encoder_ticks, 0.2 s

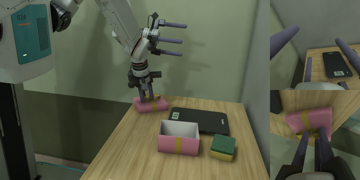R joints 124 -10 43 97 -42 -28 105, 516 181 785, 10 30 -95, -38 -87 -31, 34. L joints 150 25 10 138 -27 85 136, 642 231 1028, 100 -2 -7, -1 -99 11, 116. Torso joints 648. Camera 720 -746 1183, -25 90 -36, 96 27 1
3463,1932,2543,3157,1574,1727,3240,34,3752,2332,2161,3623,1736,3015,3594,116,648

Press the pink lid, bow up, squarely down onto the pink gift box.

3463,1931,2543,3156,1575,1726,3240,21,3752,2332,2161,3622,1736,3015,3594,116,648
